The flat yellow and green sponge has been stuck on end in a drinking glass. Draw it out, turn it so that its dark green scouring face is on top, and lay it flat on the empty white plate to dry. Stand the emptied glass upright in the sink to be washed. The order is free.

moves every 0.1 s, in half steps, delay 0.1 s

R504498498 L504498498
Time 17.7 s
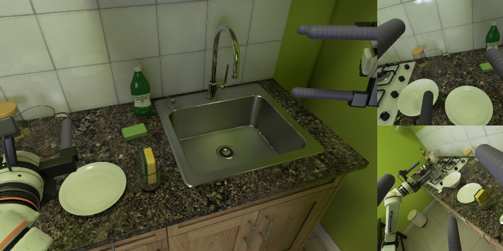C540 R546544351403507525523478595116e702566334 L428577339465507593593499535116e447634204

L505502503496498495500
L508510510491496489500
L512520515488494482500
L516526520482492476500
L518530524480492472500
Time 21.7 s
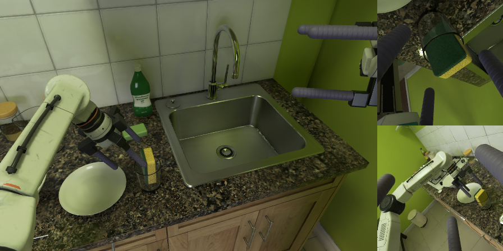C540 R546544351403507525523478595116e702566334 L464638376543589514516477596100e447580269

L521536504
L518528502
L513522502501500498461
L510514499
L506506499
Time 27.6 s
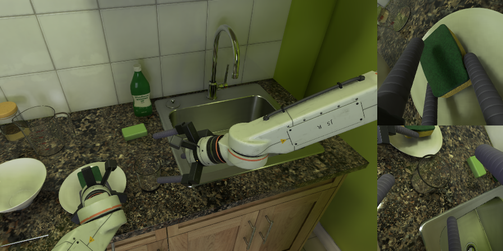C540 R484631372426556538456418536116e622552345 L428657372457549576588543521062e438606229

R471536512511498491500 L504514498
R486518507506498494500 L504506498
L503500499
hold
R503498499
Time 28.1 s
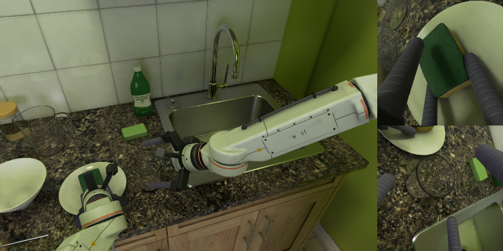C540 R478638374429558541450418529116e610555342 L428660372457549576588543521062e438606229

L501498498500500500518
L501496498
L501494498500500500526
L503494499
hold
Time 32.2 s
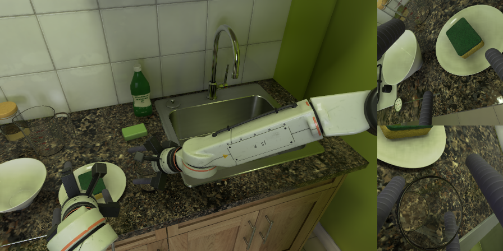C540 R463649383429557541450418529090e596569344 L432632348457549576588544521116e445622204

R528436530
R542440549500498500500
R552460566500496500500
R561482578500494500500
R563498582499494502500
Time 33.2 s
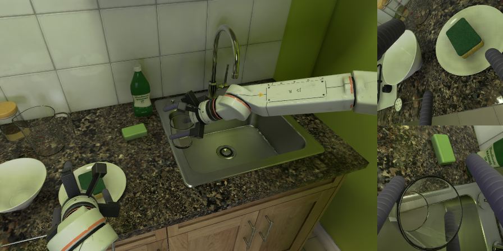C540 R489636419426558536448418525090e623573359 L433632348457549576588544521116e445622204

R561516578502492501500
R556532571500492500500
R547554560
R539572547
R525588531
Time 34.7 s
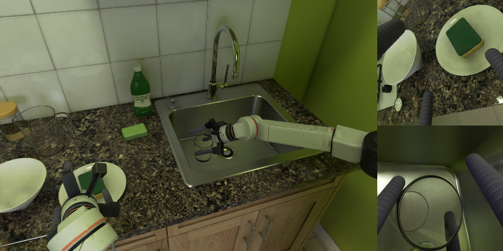C540 R509686446424557531447418522090e632623368 L433632348457549576588544521116e445621204

hold
hold
R504506498
R502516497
R502520497
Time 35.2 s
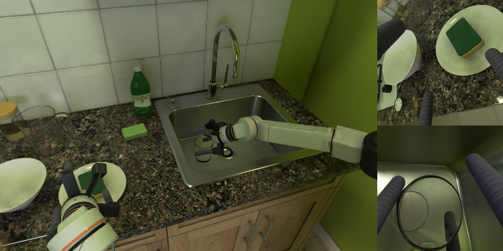C540 R509689446424558531447418522090e632625367 L433632348457549576587544521116e445621204

R503518499
R502516497
R502512497
hold
hold
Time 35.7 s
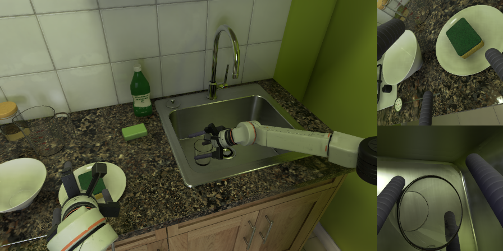C540 R509692446424557531447418522090e631628367 L433632347457549576587544521116e445621204

hold
R504502498500500500526
hold
hold
hold
R502494497
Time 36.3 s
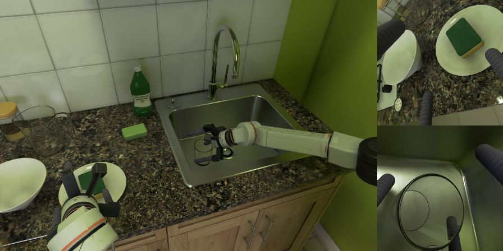C540 R509693447424557531447418522116e631628367 L433632348457549576588544521116e445621204

R512476493
R525454488
R537432484
R545420479e557432511
R549412477e559422508
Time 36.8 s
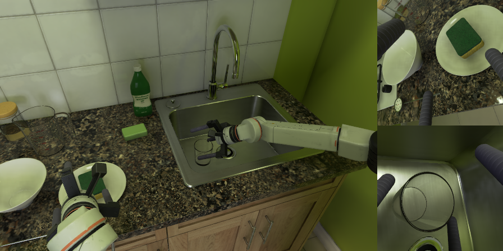C540 R513685445424557532447418522116e639620369 L433632348457549576588544521116e445621204

R551410476
R553408478
R554410476
R551414476
R546424478
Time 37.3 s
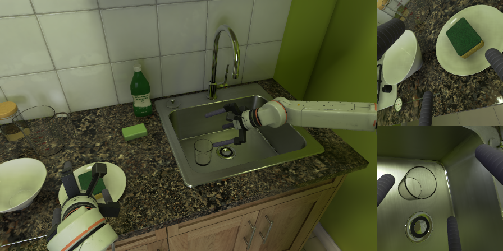C540 R529658438424557532448418522116e660597367 L433632348457549576587544521116e445622204

R538434482
R533446486
R521466490
hold
hold
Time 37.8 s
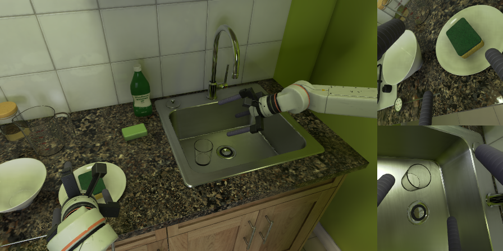C540 R537644435424557531447418522116e668591364 L433632347457549576587544521116e445622204

hold
hold
hold
hold
hold
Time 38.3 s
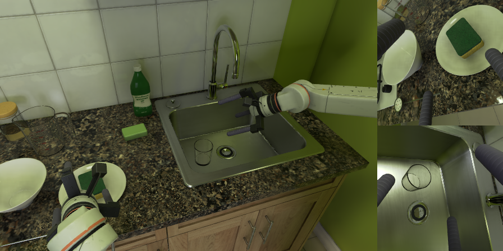C540 R536645435424557531447418522116e668591364 L433632348457549576587544521116e445622204

hold
hold
hold
hold
hold
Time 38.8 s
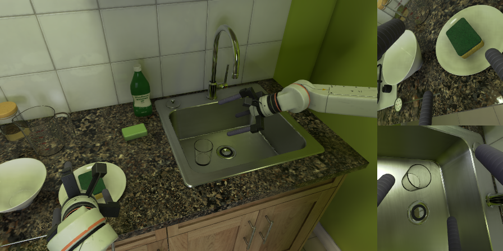C540 R536645435424557531447418522116e668591364 L433632348457549576587544521116e445622204

done
